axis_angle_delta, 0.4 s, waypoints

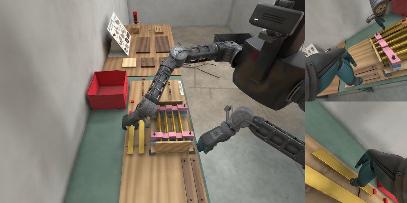R 724 -244 846, -9 -16 -98, 86 -50 0, 25, tips 15 19 124, 15 75 126, 7 44 74, -10 40 66. L 515 116 967, 0 0 -100, -97 26 0, 26, tips 15 -18 124, 15 -76 125, 6 -43 74, -10 -40 66. Base. Camera 937 372 1698, -36 -61 -70, -86 52 -1

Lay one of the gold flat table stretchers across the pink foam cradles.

right position: 0.0 0.0 -3.5; rotation: -0.03 -0.22 0.98 0.7; gripper: 2.5; thumb: 0.0 -0.1 0.0; index: 0.0 0.0 0.0; middle: 0.0 0.0 0.0; ring: 0.0 0.0 0.0
left position: 0.0 0.0 0.0; rotation: -0.87 -0.48 -0.07 0.1; thumb: -0.1 0.0 0.0; index: 0.0 0.0 0.0; middle: 0.0 0.0 0.0; ring: 0.0 0.0 -0.1
base: 0.0 0.0 0.0
